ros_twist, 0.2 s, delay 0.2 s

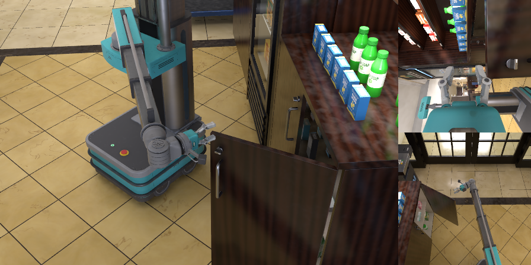R 409 846 945, -97 25 -1, 1 0 -100, 40. Camera 1254 1573 1820, -58 -53 -62, -67 74 -2

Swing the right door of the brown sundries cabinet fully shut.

twist: {linear: {x: 0.000, y: 0.000, z: -0.099}, angular: {x: 0.00, y: 0.00, z: 0.00}}
gripper: {position: 0.040}
